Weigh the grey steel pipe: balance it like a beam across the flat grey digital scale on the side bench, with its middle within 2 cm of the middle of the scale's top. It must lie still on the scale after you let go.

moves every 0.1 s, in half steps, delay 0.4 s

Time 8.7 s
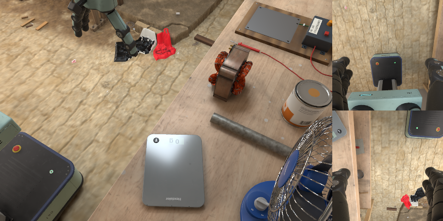C556 R457625395500600500414500551152t500408677i515590678m485590678e390549337 L370628468500600500586500449152t500592677i515409678m485409678e286553438

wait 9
R502500499
R513502495t500504500i500497500m500497500
R529506487500502500500t500507500i500493500m500493500
R553510476501506497500t500509500i500490500m500490500
R571514468502512495500t500510500i500490500m500490500
R584516462504522491500t500509500i500490500m500490500
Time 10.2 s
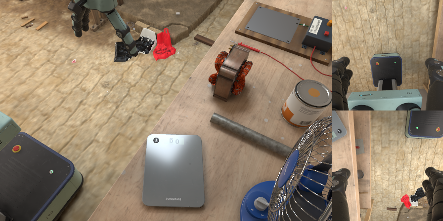C556 R457625395500600500414500551152t500408677i515590678m485590678e391549337 L370628468500600500586500449152t500592677i515409678m485409678e286553438

R589518459507530487500t500507499i500490499m500490499
R586516461509534486500t500506499i500490499m500490499
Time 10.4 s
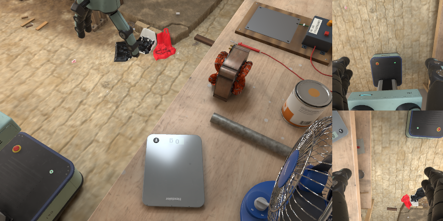C556 R461626394500600500415500552148t500414677i515584679m485584679e393550338 L370628468500600500586500449152t500592677i515409678m485409678e286553438

R579514464508536485500t500506500i500490500m500490500
R573514467508536485500t500507500i500490500m500490500
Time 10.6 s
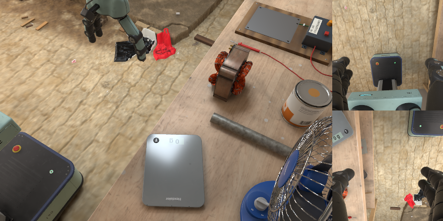C556 R469627390502600501418501557134t500421677i515577679m485577679e396551339 L370628468500600500586500449152t500592677i515409678m485409678e286553438

R573514467508536485500t500508500i500489500m500489500
R573514467508536485500t500508500i500489500m500489500
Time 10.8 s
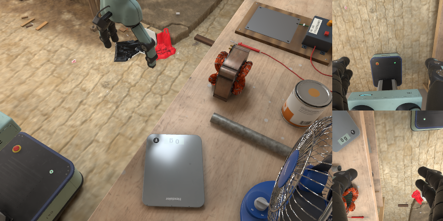C556 R479629386507600503425503566122t500425677i515570678m485570678e398553339 L370628468500600500586500449152t500592677i515409678m485409678e286553438

R573514467507536483500t500509500i500489500m500489500
R573514467508536482500t500509500i500489497m500489497
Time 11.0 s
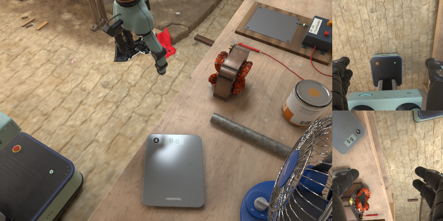C556 R487631382512599504434505575113t500429677i515565678m485565678e400554339 L370628468500600500586500449152t500592677i515409678m485409678e286553438

R573514467509536484500t500509500i500488492m500488492
R573514467508536485500t500509500i500489488m500489488
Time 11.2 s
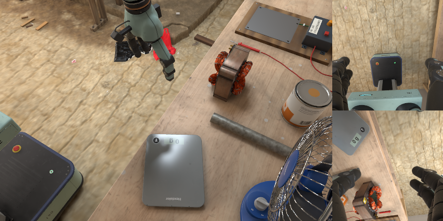C556 R495632379517598505445506583101t500434677i515558678m485558678e402555340 L370628468500600500586500449152t500592677i515409678m485409678e286553438

R574514469508536485500t500508500i500490486m500490486
R574514469508536485500t500509495i500496493m500496493
